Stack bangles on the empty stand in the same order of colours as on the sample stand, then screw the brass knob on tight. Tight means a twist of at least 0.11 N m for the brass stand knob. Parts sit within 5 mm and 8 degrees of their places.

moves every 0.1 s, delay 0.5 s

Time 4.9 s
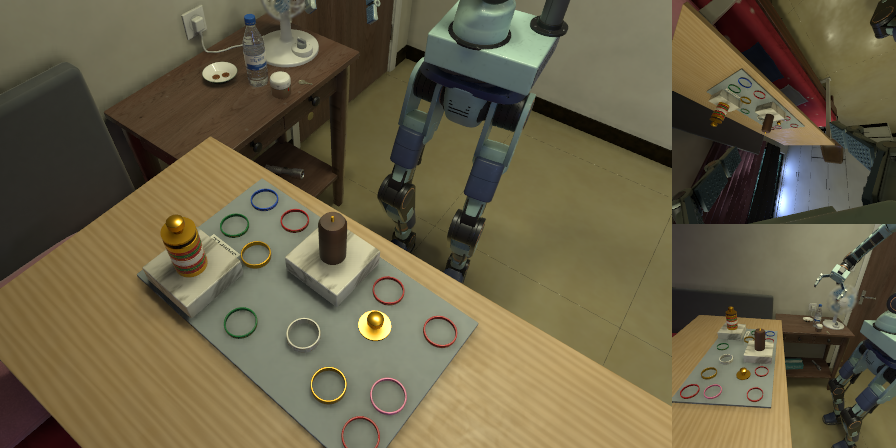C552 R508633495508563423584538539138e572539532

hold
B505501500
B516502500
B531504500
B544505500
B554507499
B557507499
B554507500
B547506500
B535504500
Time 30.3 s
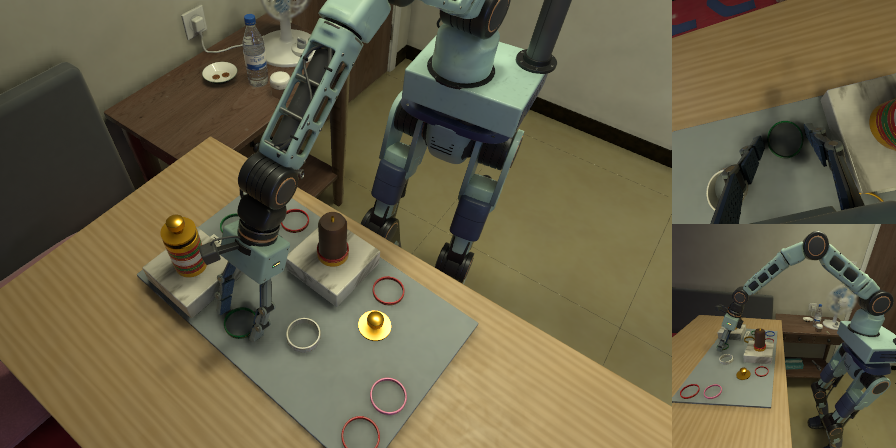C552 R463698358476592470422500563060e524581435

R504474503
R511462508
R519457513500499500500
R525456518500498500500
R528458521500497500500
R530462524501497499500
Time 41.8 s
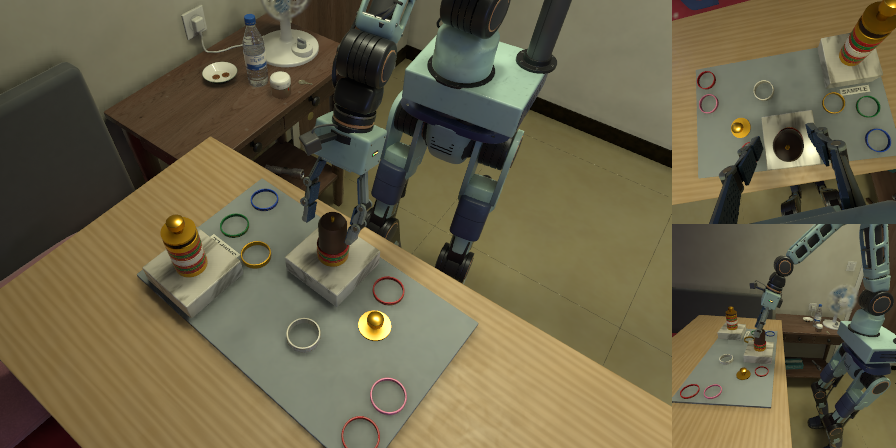C552 R503663385482594473417500556076e551545465

R490543469497500502500
R493544475
R495538485
R498531492
R499516497
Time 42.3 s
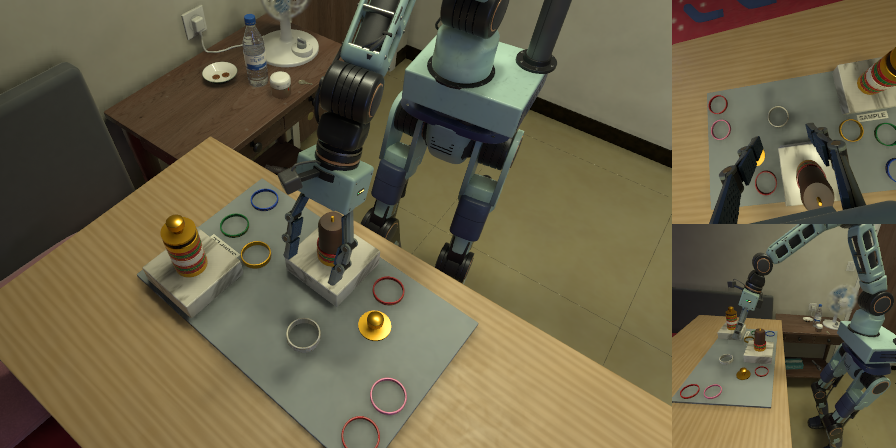C552 R496666364480594472418500557076e544554450

hold
hold
hold
R499510500500501500500
R498520500
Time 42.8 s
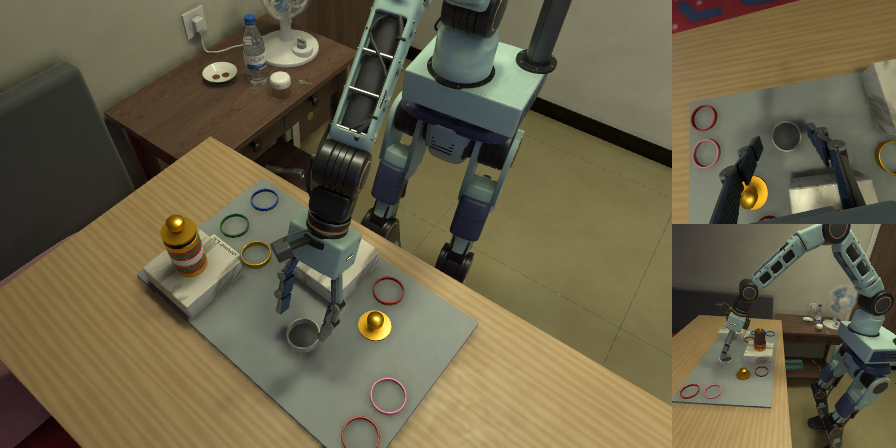C552 R493687352479593470418500557076e539569435

R499522500
R500517500
R500509500
R500503500
hold
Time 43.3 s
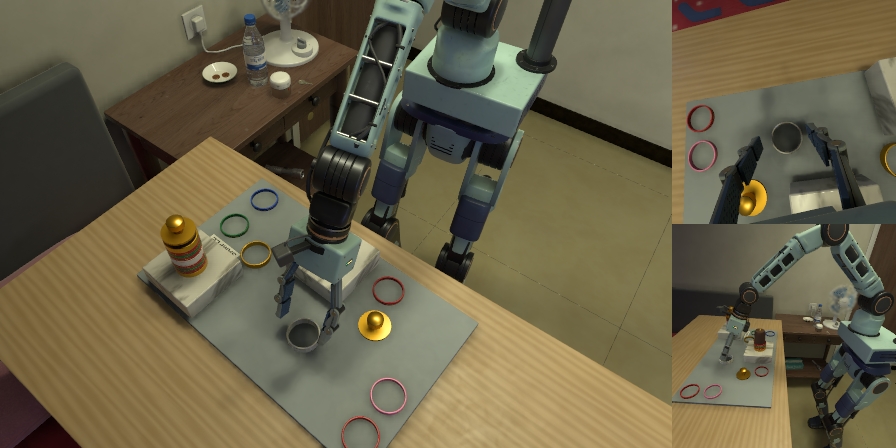C552 R492690352479593469418500557076e539570434

hold
R500500500500500500479
hold
hold
hold
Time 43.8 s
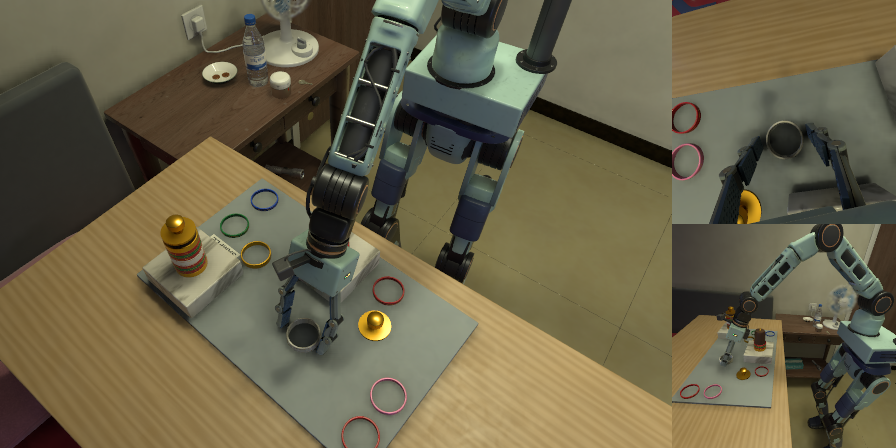C552 R492697352479593469418500557076e537574431

R500498500
R500488501e499493506
R501476502500500500496e501486512
R502465506
R503457510
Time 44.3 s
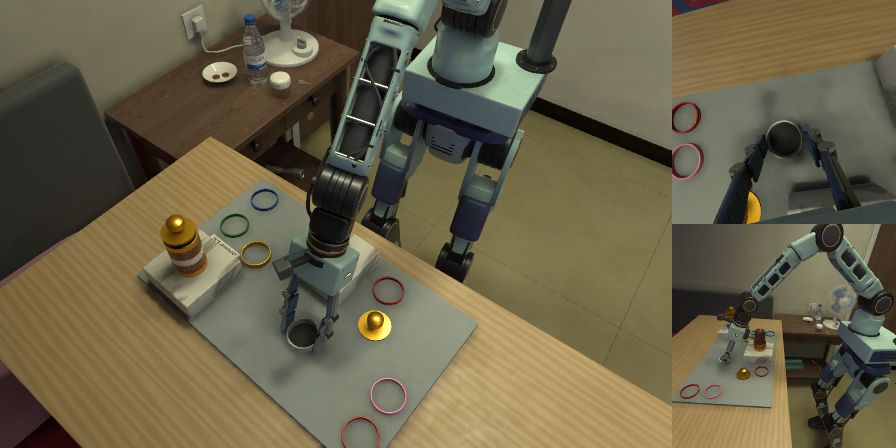C552 R492697352479593469418500557058e537574431

R506455515500499500500
R507456520
R508460526
R510462530
R512466534
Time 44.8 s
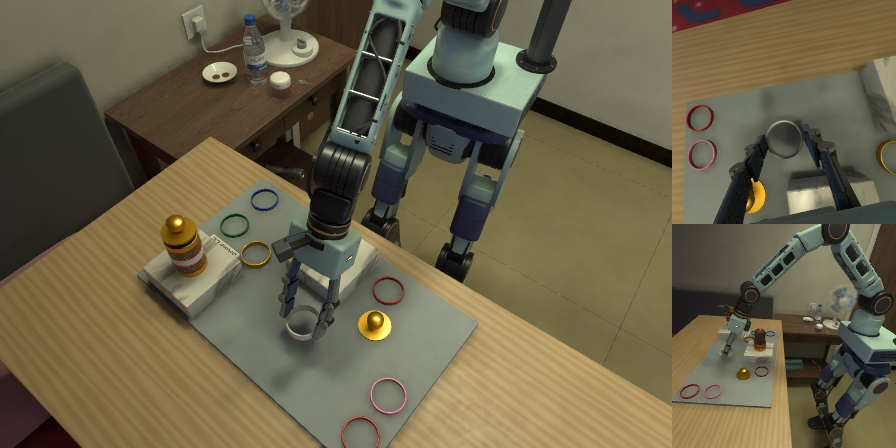C552 R492685354478593469418500557058e538568436

R513472537501499499500
R513479540
R513487540
R511498534
R509505525
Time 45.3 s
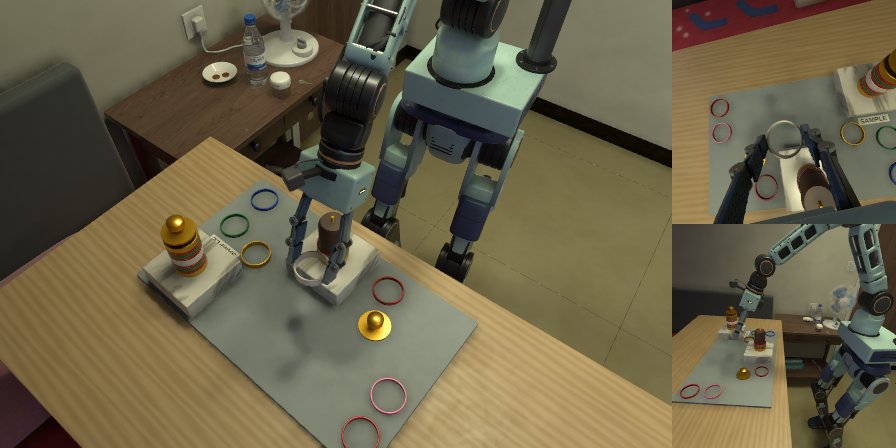C552 R497662367478592468418500557058e546552453

R505506513
hold
hold
hold
hold
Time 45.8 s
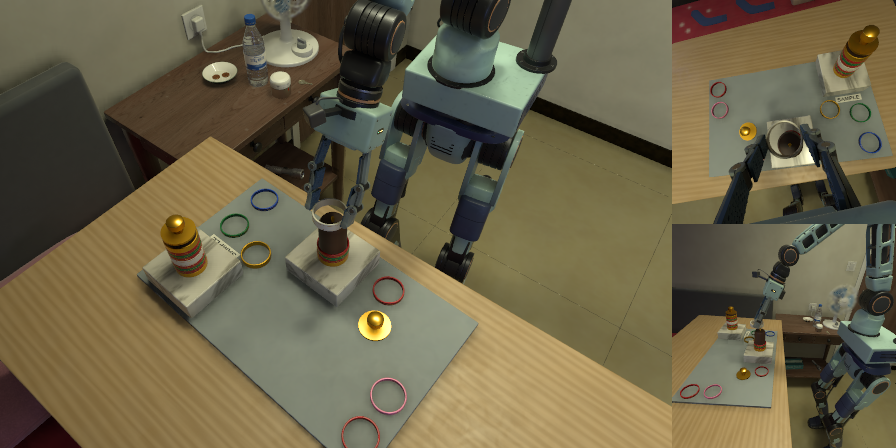C552 R504656388479593469417500556058e556541472

hold
R499507500
R499515500
R500524500
R500529500
R500532500
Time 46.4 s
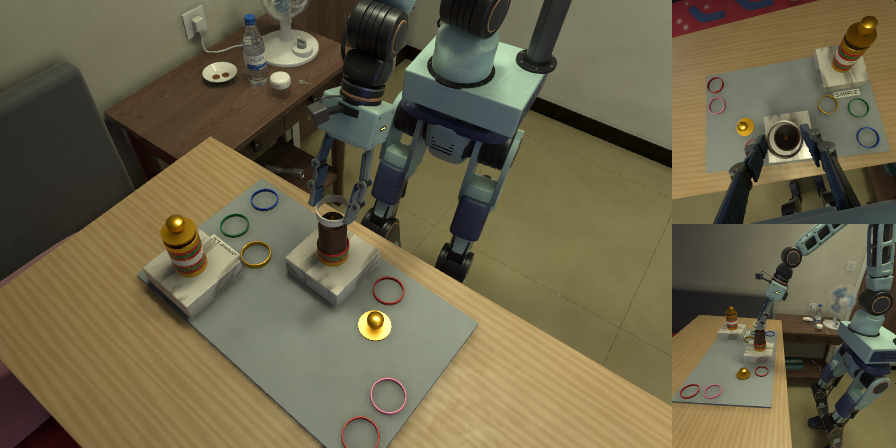C552 R505656389479593469417500556058e556541472

R500530500
R500524500
R501517501
R501508501
R500502500
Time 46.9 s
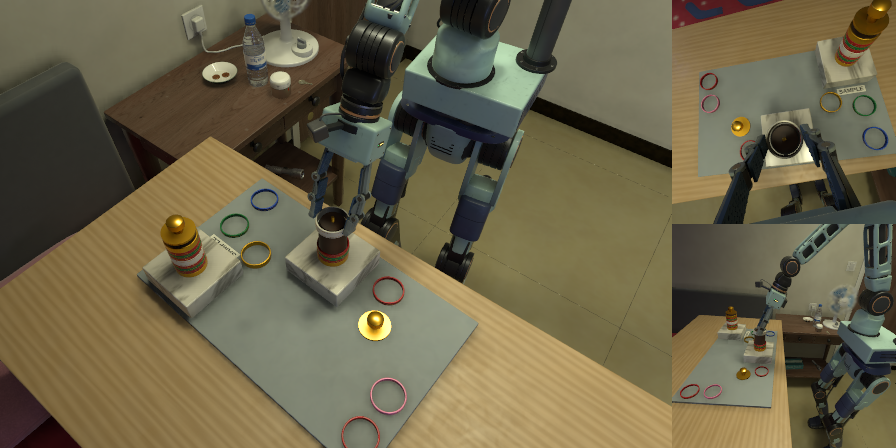C552 R504667389479593469417500556058e552544466

hold
hold
R500501500500499500518
hold
R500501500500500500500
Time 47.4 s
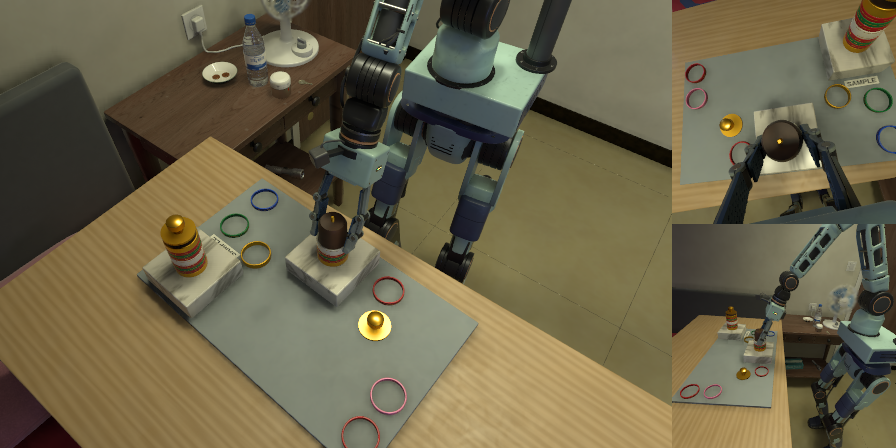C552 R505677389479593469417500556058e549547461

hold
hold
hold
hold
hold
R500483500
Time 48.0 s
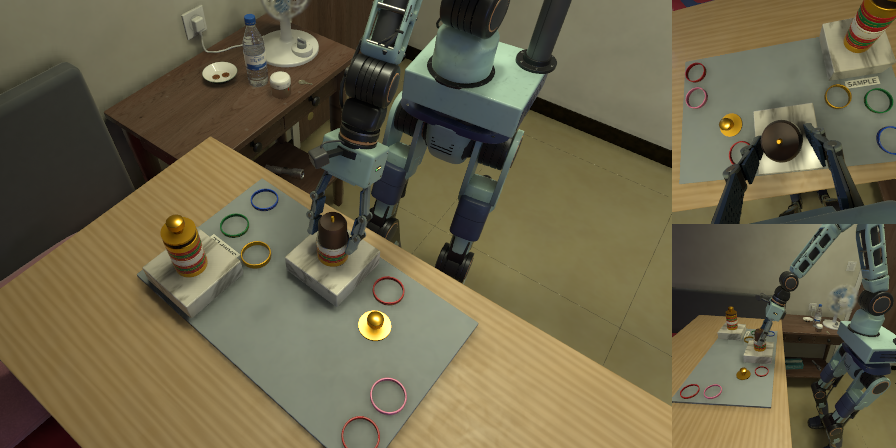C552 R504677389479593469417500555075e549547461

R500467499
R500457496499499500500
R501458490500498500500
R503468475500497500500
R506481461500496500500
R507497451500495501500
R507506447499495501500
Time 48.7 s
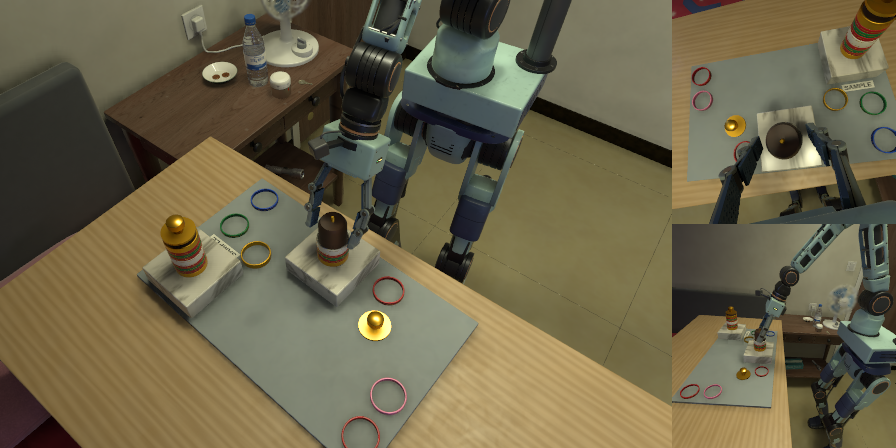C552 R505668389479593469417500555076e553543468

R508512447499494500500
R508516448498494500500
R507520449498494501500
R507522449498494501500
R507523451498494501500
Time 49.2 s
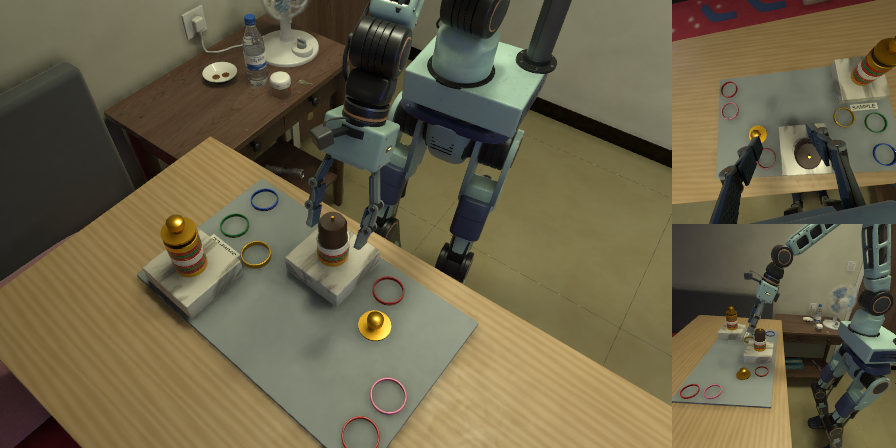C552 R507656371481592467413499549076e551547460

R507524451498494501500
R507526452498494501500
R507528452498495500500
R506530455499496500500
R506530459499497501500
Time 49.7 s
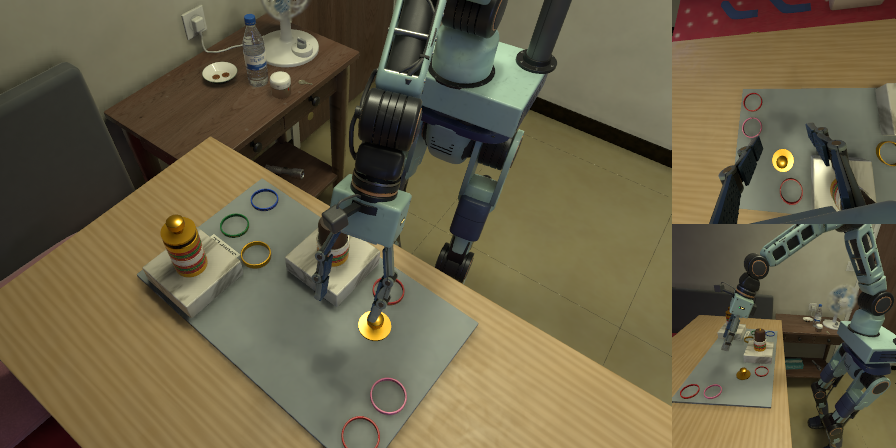C552 R511666343484592464408500539076e546562439

R505528468
R503523479
R500513490
hold
hold
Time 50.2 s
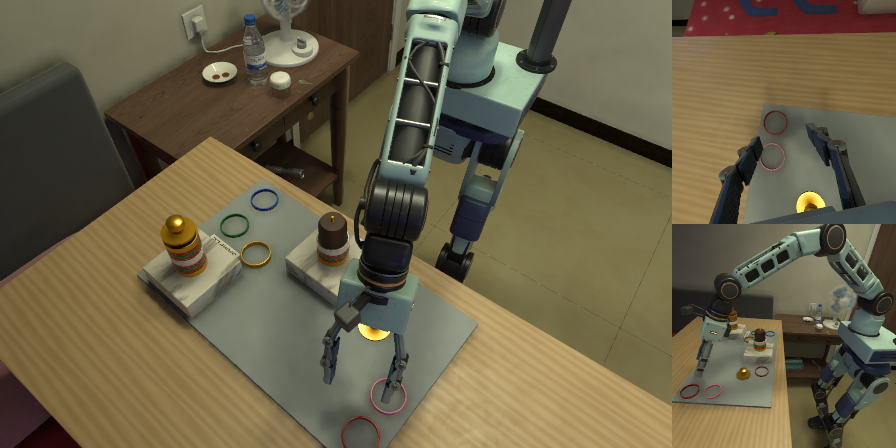C552 R515680317488592462405500531076e544585421

hold
R500500500
hold
R500506500
R499516501
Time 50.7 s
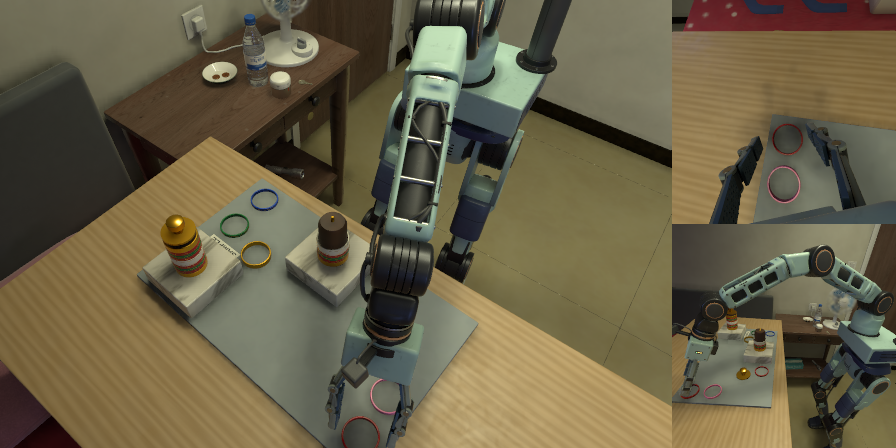C552 R516689310487591461405500530076e544593416

R499521501
R500520501
R500513500
R500506500
R500501500
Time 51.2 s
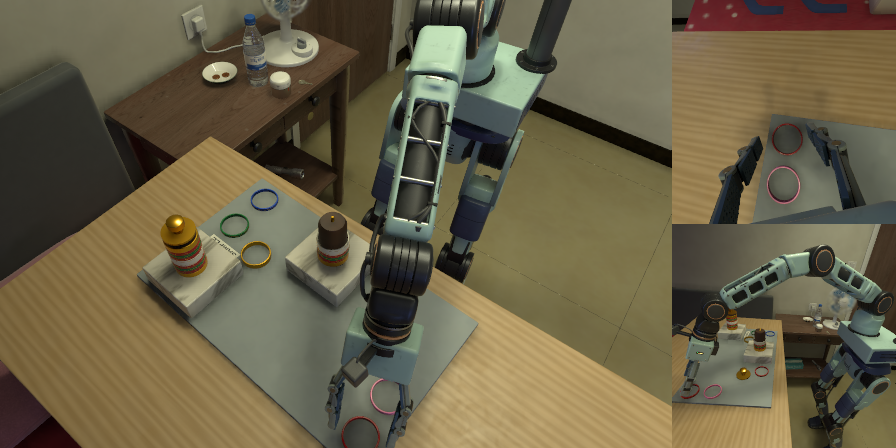C552 R516690310487591461405500530076e544593416

hold
hold
R500500500500499500478
hold
hold
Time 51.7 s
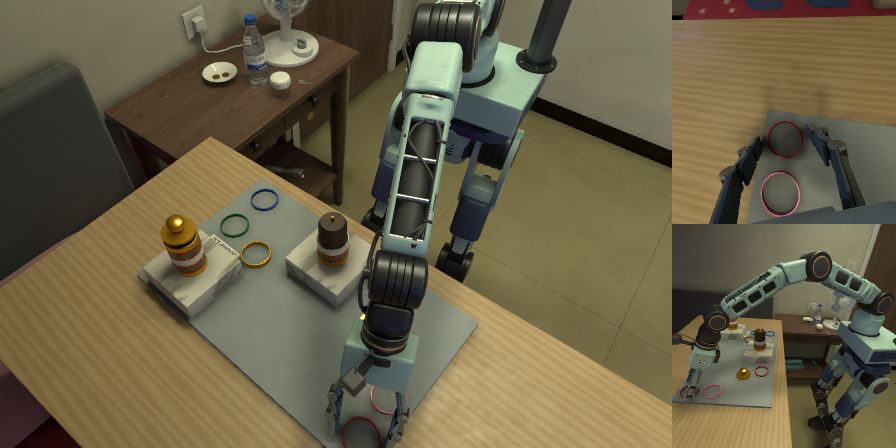C552 R516697310487591461405500530076e544597415

hold
hold
hold
R500493502
R499481506
R497470515500501500500
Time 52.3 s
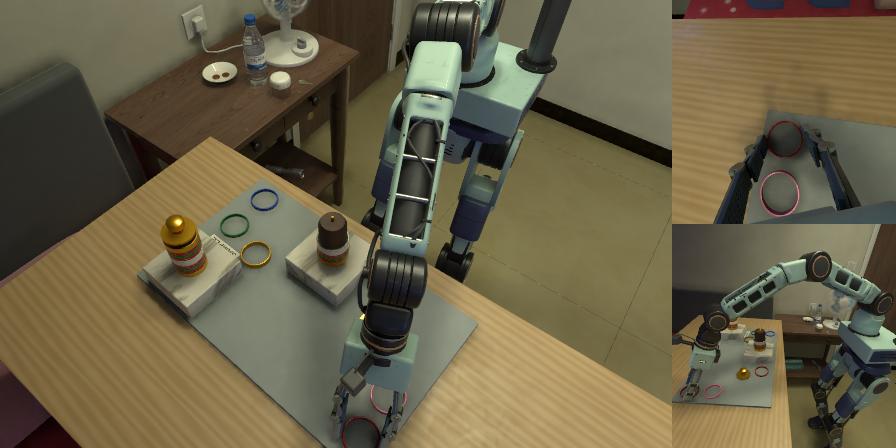C552 R516697310487591461404500530058e544597415

R496465528500502499500
R495465538500502499500
R494467544501503500500
R493471545501504500500
R493473547501504500500
R493474548501504499500
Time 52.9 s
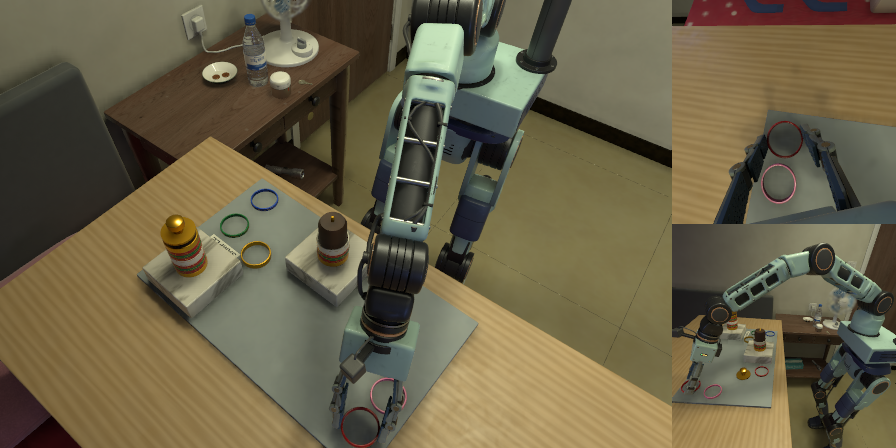C552 R515688315487591460405500531058e543585421

R493475549501505499500e502468538
R493477548501505500500
R492478550501505500500
R493480551501504499500
R493481550501504499500
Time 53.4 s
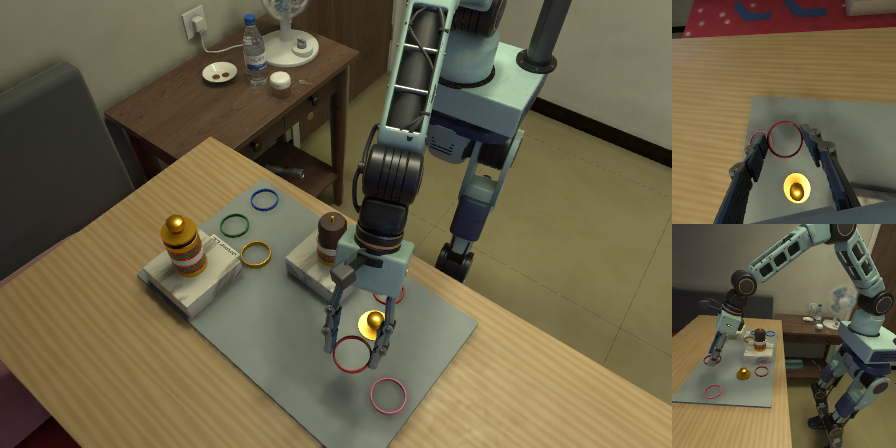C552 R512671339484591461407500536058e545561440

R492483551501503500500
R492487550501503500500
R493494544
R495503532
R497506518
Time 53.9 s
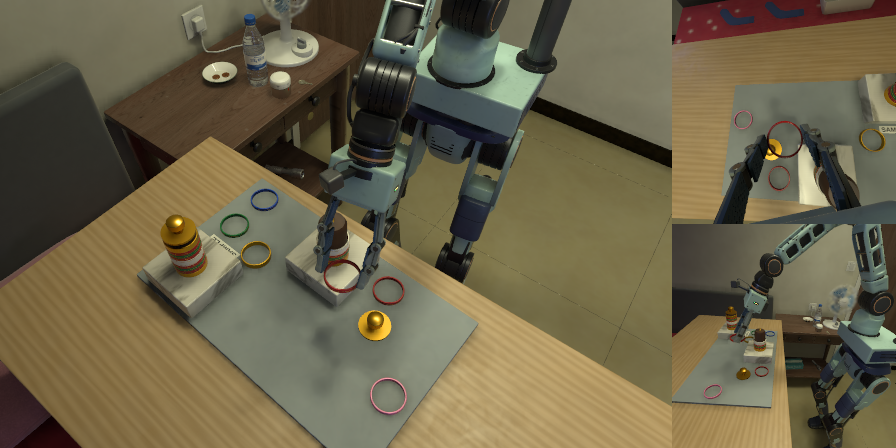C552 R508660363482591462410500544058e549549458

R498504507
hold
hold
hold
R501506501
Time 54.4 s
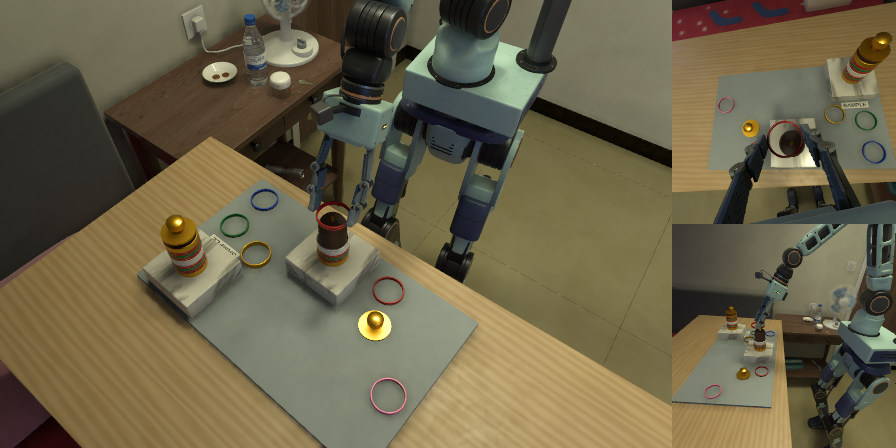C552 R505656387480591463412500547058e555541475

R501513501
R500520500
R500524500
R500525500
R500524501
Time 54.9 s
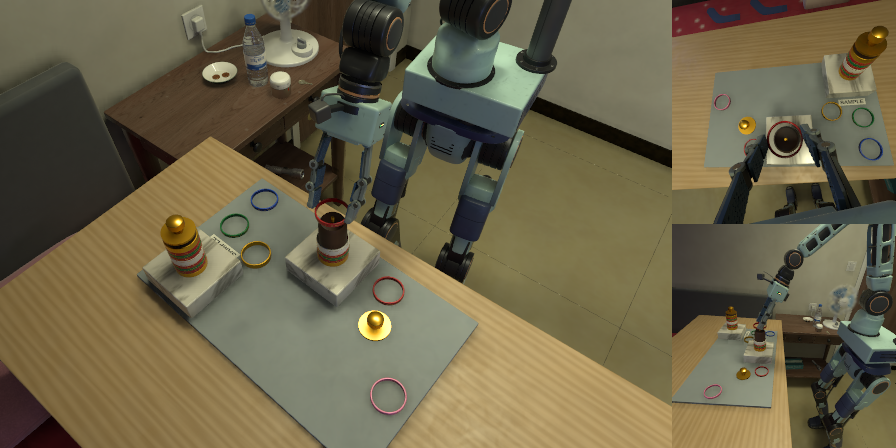C552 R504657389480591463412500547058e555541475

R500519501
R500513500
R500506500
R500502500
hold
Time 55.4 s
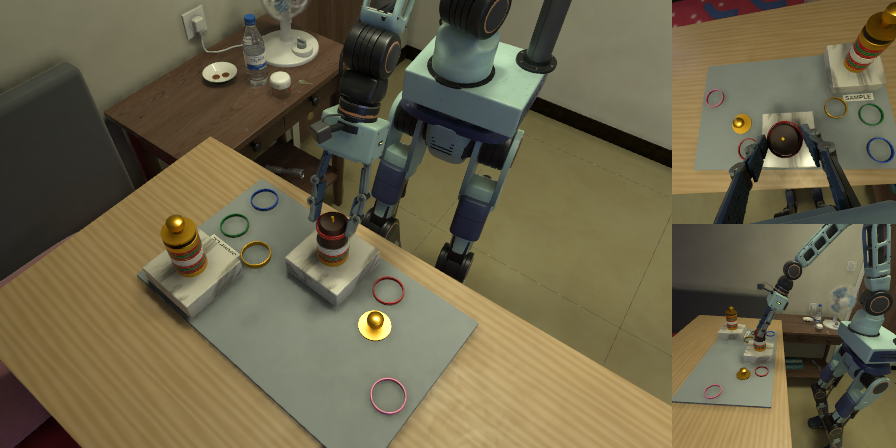C552 R505667389480591463412500547058e550543470

hold
R501501500500500500518
hold
hold
hold
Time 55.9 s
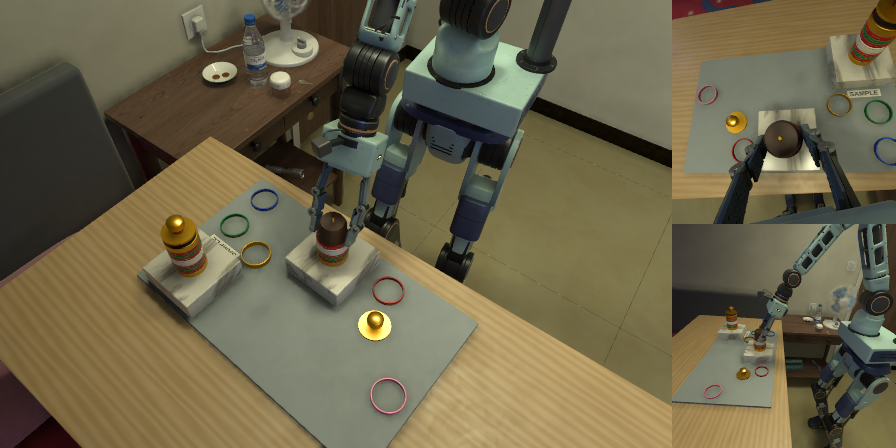C552 R504673389480591463412500547058e548545467

hold
hold
hold
hold
R502484505
R504469511500501500500
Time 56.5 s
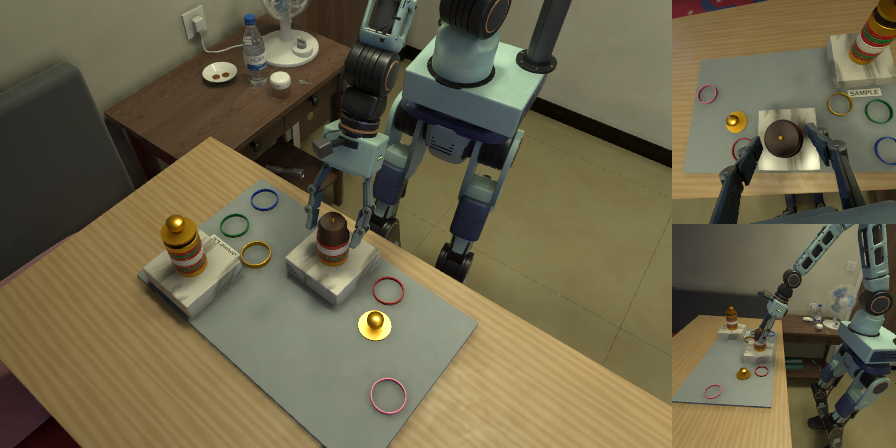C552 R505674389480591463412500547076e548545466

R503463515500503499500
R497469516501505499500
R479481517501507499500
R464492519501510499500
R453504519502512498500
R450511518502513499500
R450517517502513499500
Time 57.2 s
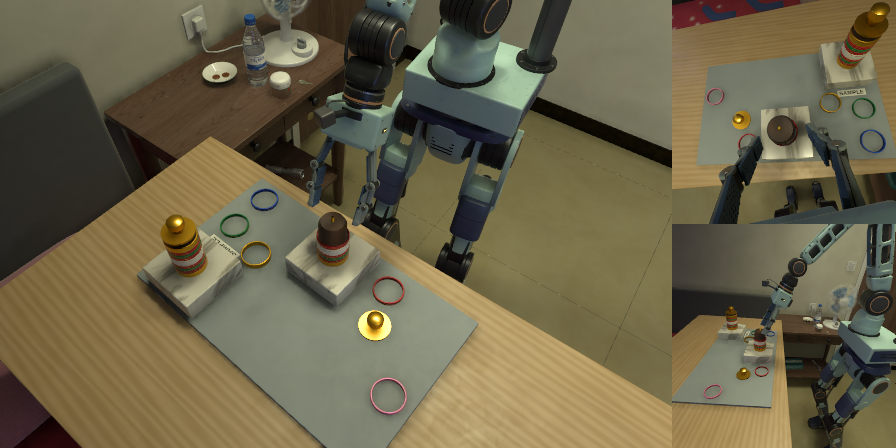C552 R506661394480591464413500550076e554541475

R450520517501513499500
R452524515501513500500
R454527514501512500500
R458531512501511500500
R463534511501509500500
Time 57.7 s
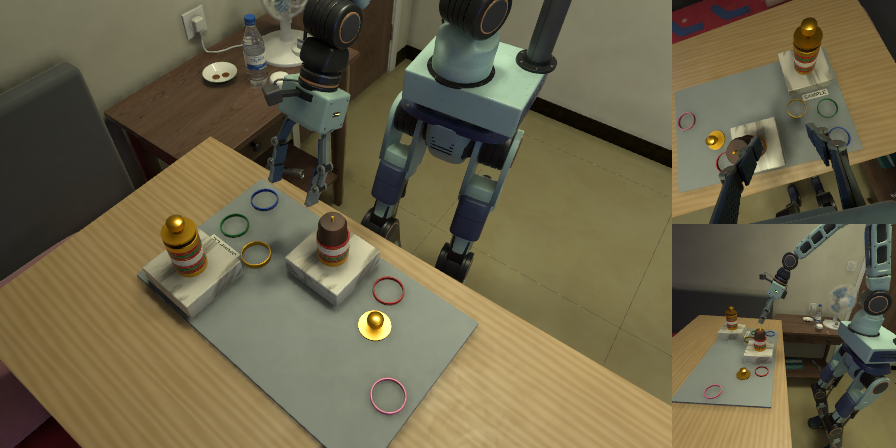C552 R484661404475592471425501566076e551542476

R475533507501505500500
R486528504
R495516502
hold
R501500500500500501500
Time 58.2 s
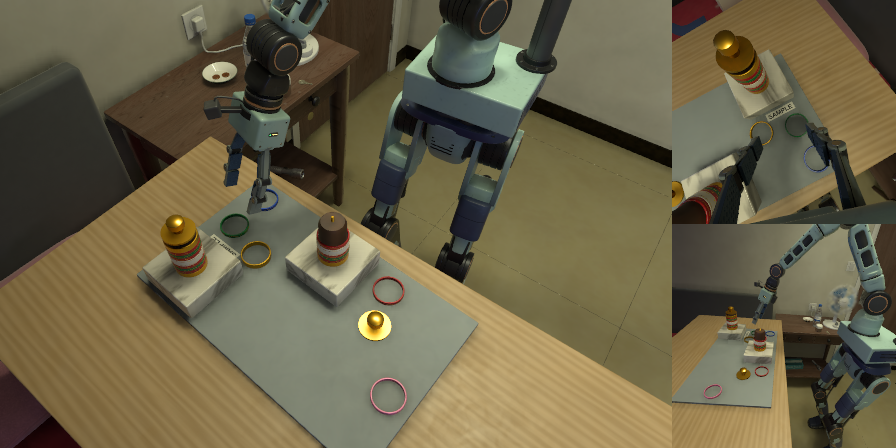C552 R458677412472594480443501582076e530554466

hold
hold
R499514500
R498528500
R498531500
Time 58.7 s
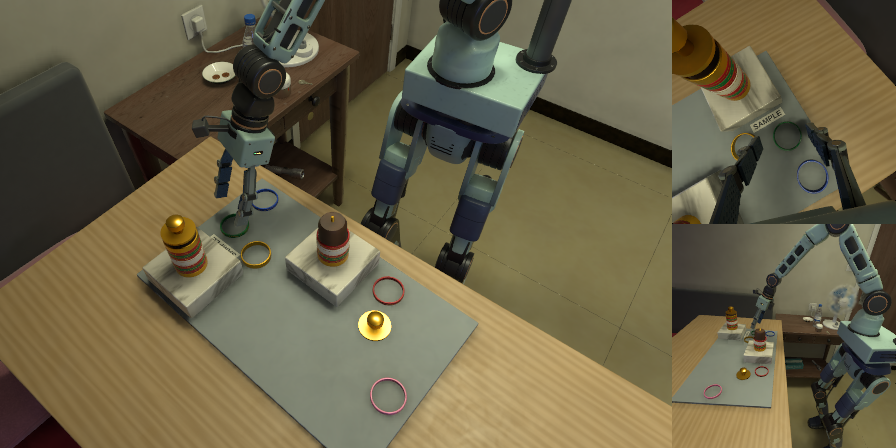C552 R454685414471594480444500583076e525558463

R499523500
R501513500
hold
R500500500
hold
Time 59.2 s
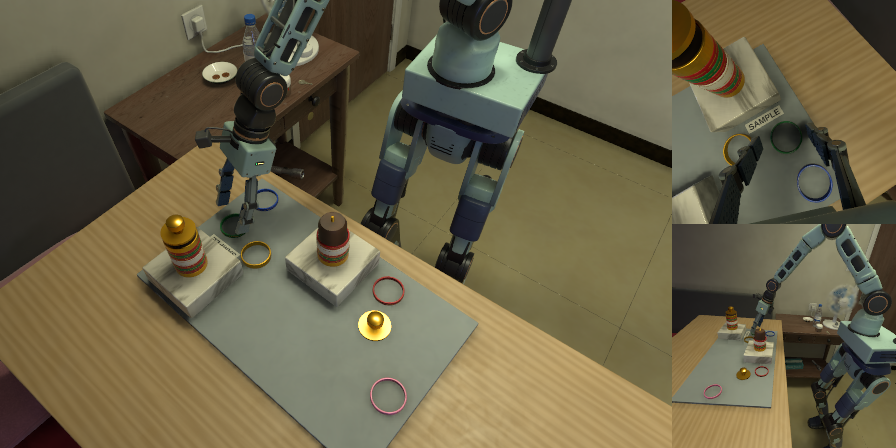C552 R453694413471594481444500583076e521563460

hold
hold
R500500500500500500479
hold
hold
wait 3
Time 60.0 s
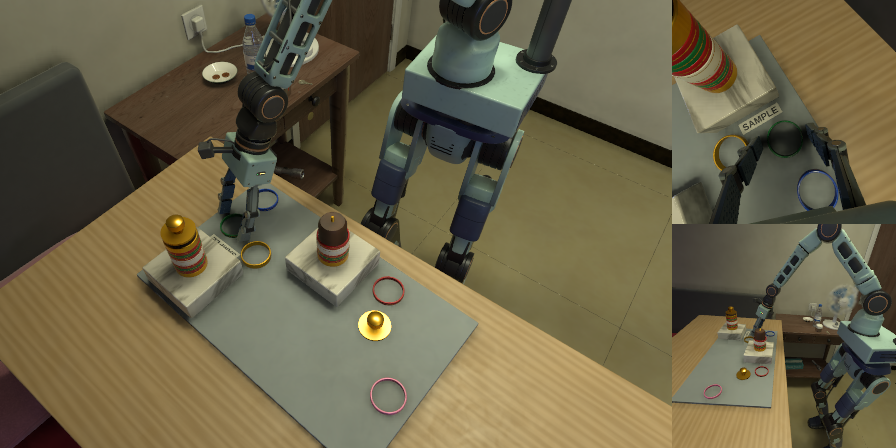C552 R453698414471594480444500583076e520565459

R501494499500500500495
R502483499
R507471497500499500500
R515463493500497500500
R523461489500495500500
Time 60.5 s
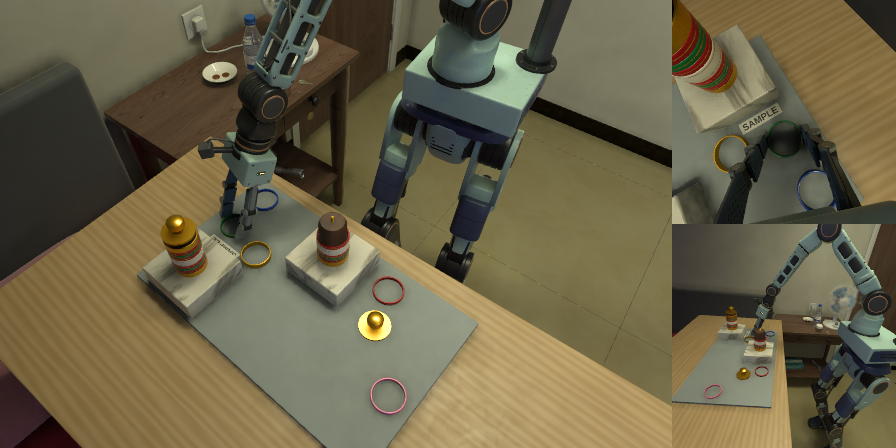C552 R453698414471594480444500583059e519565459

R527462487500494500500
R531464485500493499500
R533466484501492499500
R535469483501492499500
R537471482500492500500
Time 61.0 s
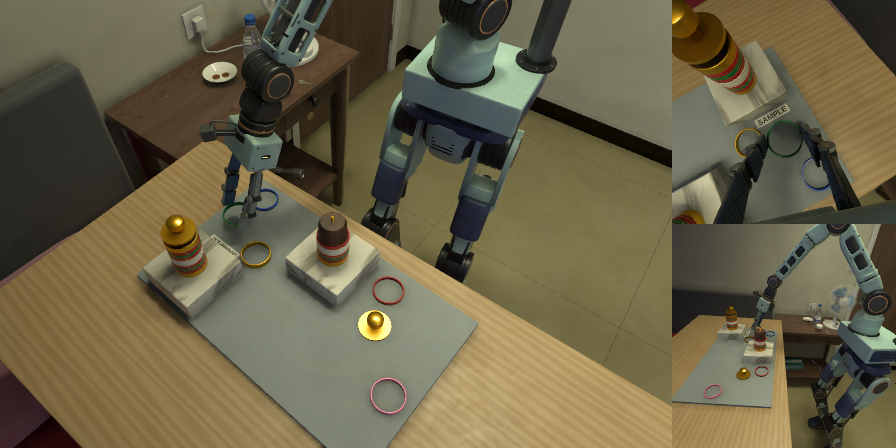C552 R459682411471593479441500580059e529555463

R538474482500492500500
R540477481500492499500
R541483480500493499500
R541489479500494499500
R536495482500496500500
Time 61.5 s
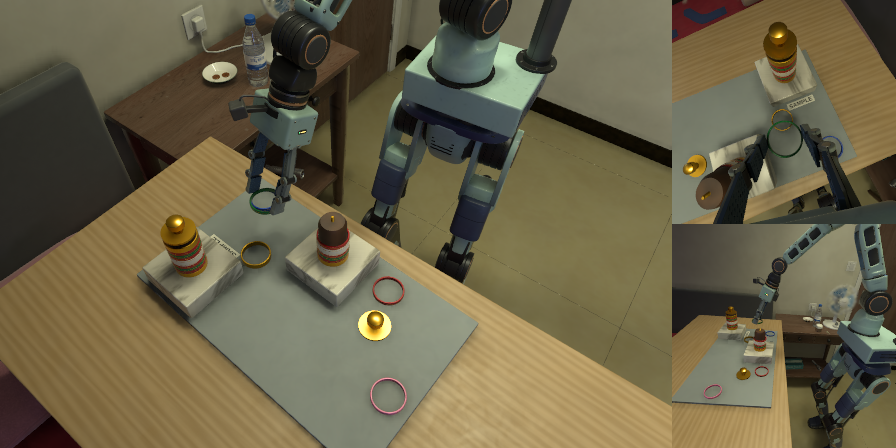C552 R476665403474594476431500572059e542547468

R529502486
R519504491
R508503496
hold
hold
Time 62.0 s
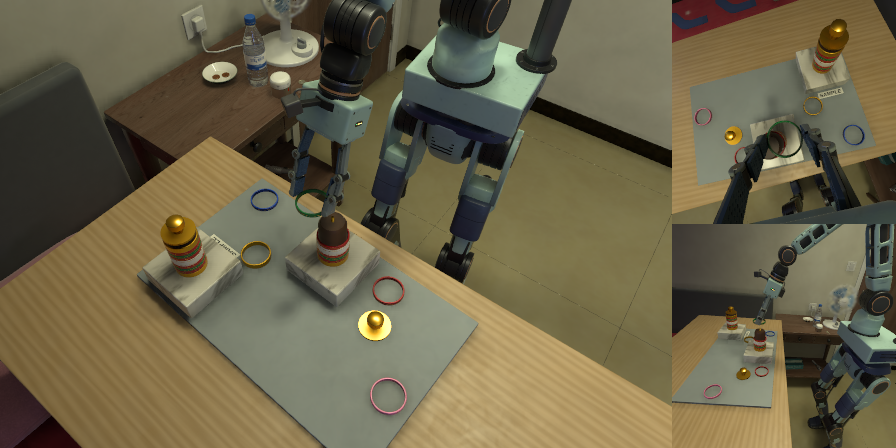C552 R498656392478594473422500563059e554542472

hold
R500508500
R499517500
R499525499
R500528500
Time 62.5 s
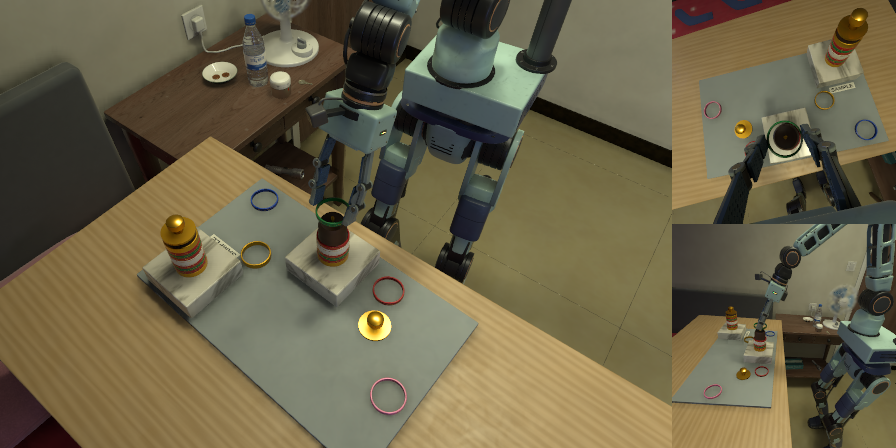C552 R505657389478594473422500562059e557542471

R501525500
R501519500
R500510500
hold
hold
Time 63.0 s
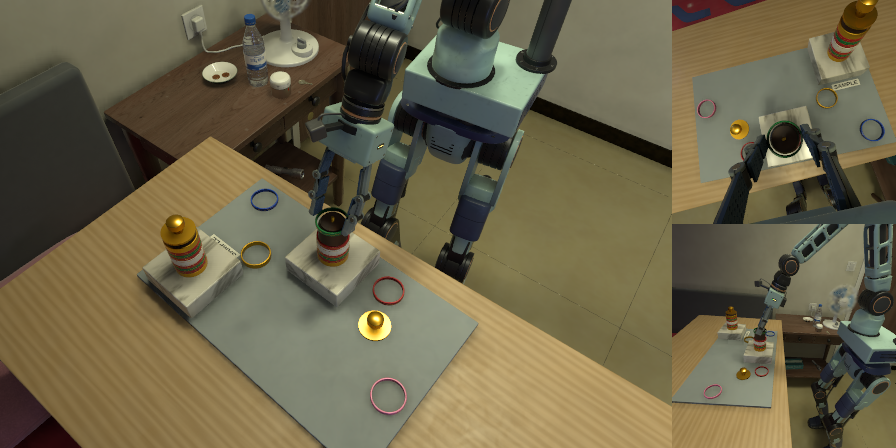C552 R504665389478594473422500562059e554543467

R500500500500500500517
hold
hold
hold
hold
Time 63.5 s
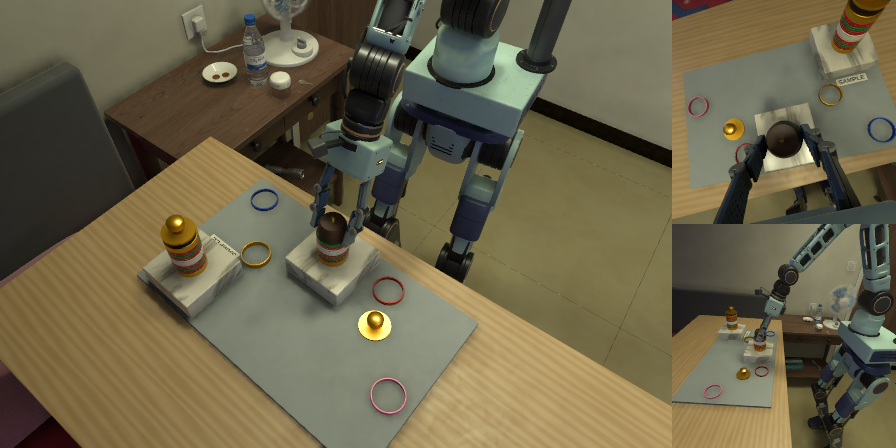C552 R505672389478594473422500562059e552545463

hold
R504486504500499500500
R508473508500497500500
R513468506500491500500
R518472499500485499500
R520481492501483499500
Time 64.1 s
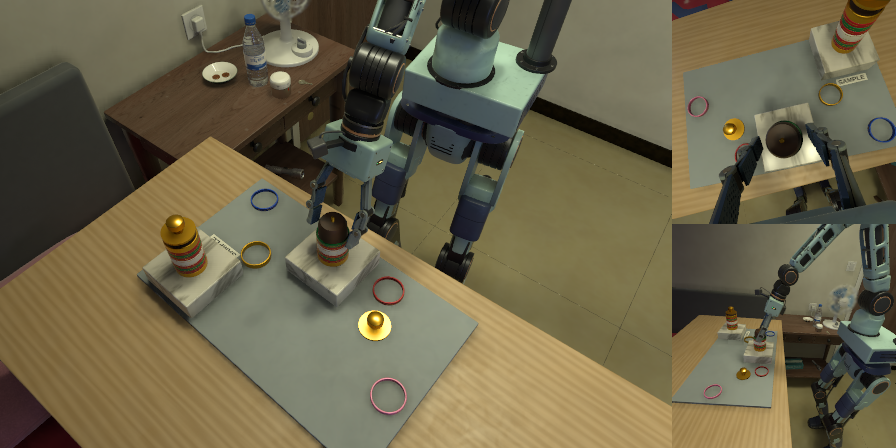C552 R505672389478594473422500562076e552545463

R522489487501482500500
R522497485501482500500
R520503486500482499500
R518508486500483499500
R516511487500483500500
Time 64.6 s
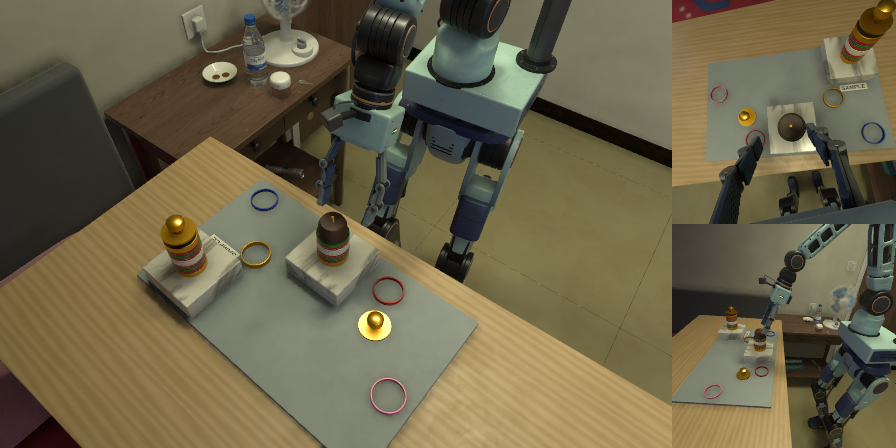C552 R512658390484594469411500546076e557541474

R515515488500482500500
R513517489500482500500
R510520490500483499500e476511489
R509522492500483499500e474513489
R508525493500482500500e474515487
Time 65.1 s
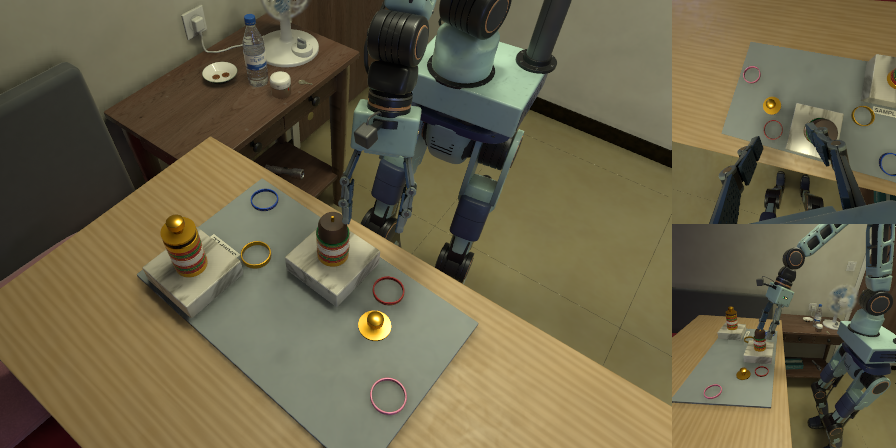C552 R523660382495594466401499514076e554542471

R507527494500482500500
R505531495501482500500
R504533496501484500500
R503532498500490500500
R502527500499496500500
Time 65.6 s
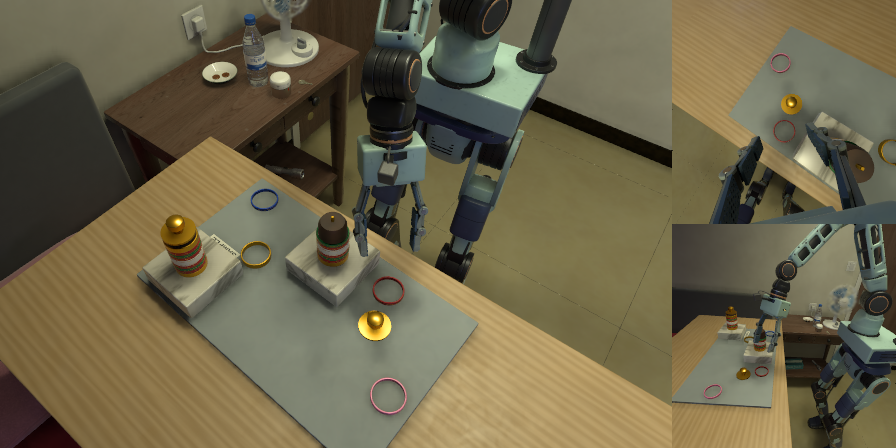C552 R528669377506594467401500483076e544547466

R501515500
R501505500500500500500
hold
hold
hold
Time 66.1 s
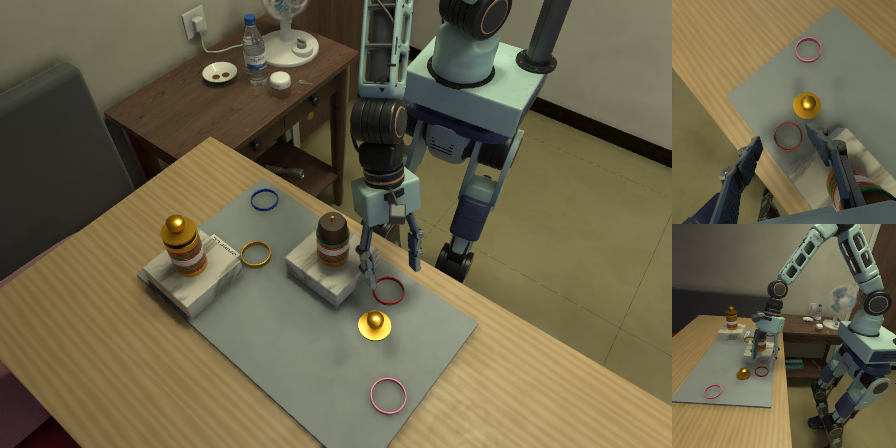C552 R531687375514594470409500458076e530558457

hold
R498510500
R496520500
R497522499
R499517499
R500509500
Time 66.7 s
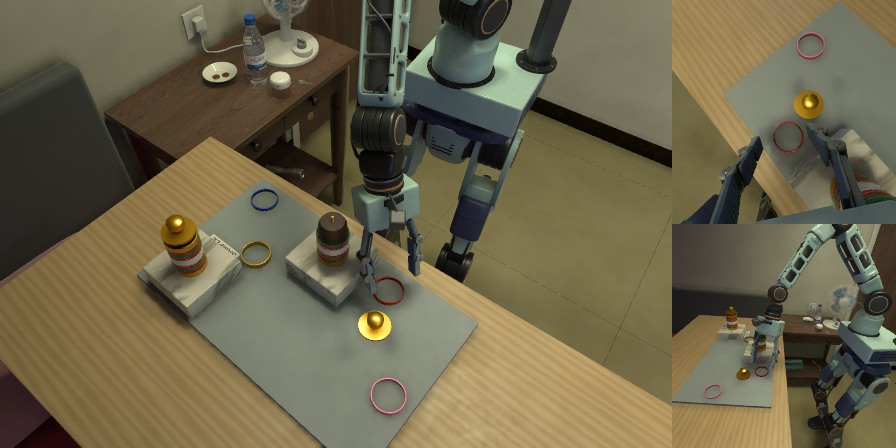C552 R531689375514594470409500458076e529559456

hold
hold
hold
R500500500500500500479
hold
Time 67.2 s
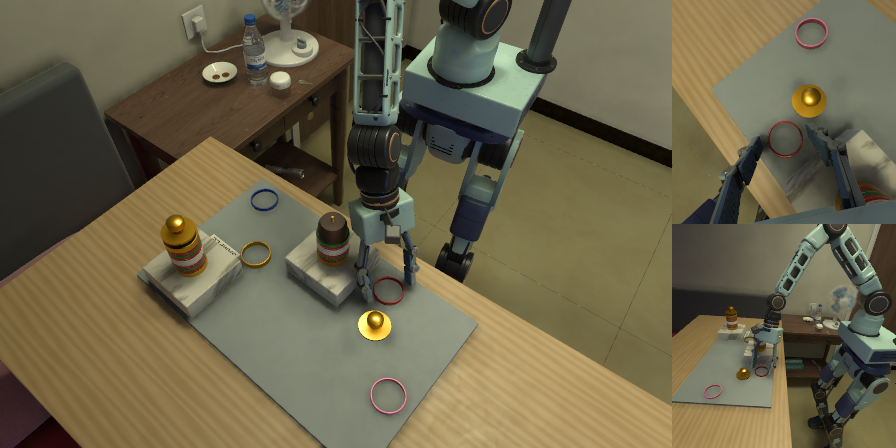C552 R530697375514594470409500458076e526564452

hold
hold
hold
hold
R500498500500500500496
R500488500
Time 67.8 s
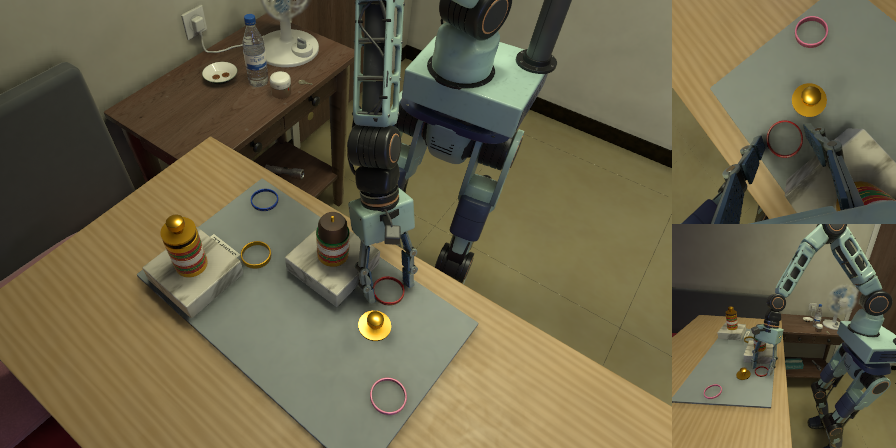C552 R530698375514594470409500458064e526564452

R500476500500501500500
R499465500500506500500
R498459501500512500500
R497459502500516500500
R494464503501517500500
R491468504501517500500
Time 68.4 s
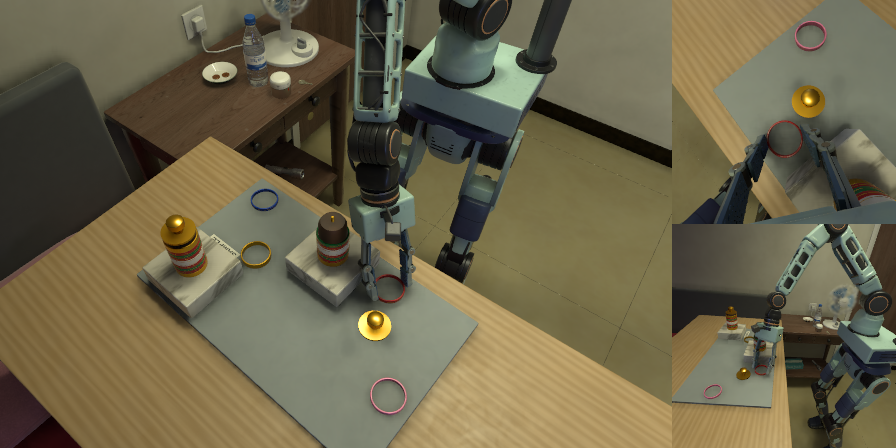C552 R530694375514594470409500458058e527563453

R488469506500517500500
R486471508500517500500
R484473509500517500500
R480476510500517500500
R476478512500517500500
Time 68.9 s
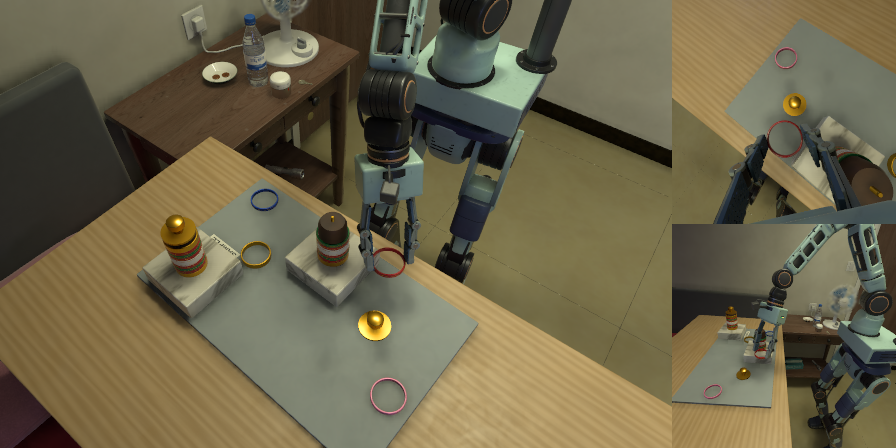C552 R528673376506595468402500482058e540550462

R471483515500516500500
R468489517500514500500
R471499516500509500500
R477507512
R488507506
